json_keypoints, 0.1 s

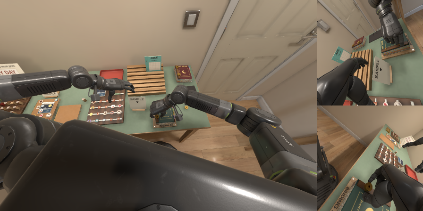R 281 97 79, 0 -1 -100, -39 92 -1, 18, tips 16 24 124, 15 70 125, 7 43 68, -10 40 59, -22 40 54. L 308 314 163, 0 0 -100, -73 68 0, 96, tips 15 23 117, 21 -117 118, 4 -118 119, -13 -118 115, -28 -115 94. Base. Head 17 62. Camera 52 21 669, 45 14 -88, 29 -96 0
{"right": {"points": [281.2, 97.4, 198.5, 288.7, 79.3, 78.7, 273.9, 114.1, 78.4], "thumb": [15.7, 23.8, 124.2], "index": [15.2, 70.3, 125.4], "middle": [6.8, 43.0, 67.9], "ring": [-9.9, 40.4, 59.4], "little": [-22.1, 40.4, 53.9]}, "left": {"points": [307.6, 313.8, 282.7, 265.2, 353.6, 162.8, 350.0, 274.4, 162.7], "thumb": [15.0, 23.3, 117.1], "index": [21.0, -117.0, 117.7], "middle": [3.9, -117.5, 118.9], "ring": [-12.5, -118.0, 114.9], "little": [-28.3, -114.9, 94.4]}, "base": [0.0, 0.0, 0.000], "head": [0.295, 1.080]}

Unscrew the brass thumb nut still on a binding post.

{"right": {"points": [280.5, 99.2, 198.8, 279.6, 78.3, 78.9, 280.9, 118.4, 78.6], "thumb": [15.8, 22.7, 124.2], "index": [15.2, 72.0, 125.4], "middle": [5.8, 43.0, 72.9], "ring": [-9.9, 40.4, 63.4], "little": [-21.1, 38.4, 56.9]}, "left": {"points": [307.3, 314.6, 282.5, 264.9, 354.2, 162.5, 349.7, 275.1, 162.5], "thumb": [15.1, 23.0, 117.2], "index": [21.1, -116.9, 117.1], "middle": [3.9, -118.3, 118.5], "ring": [-12.6, -117.9, 114.6], "little": [-28.1, -115.2, 94.1]}, "base": [-0.1, 0.0, 0.000]}
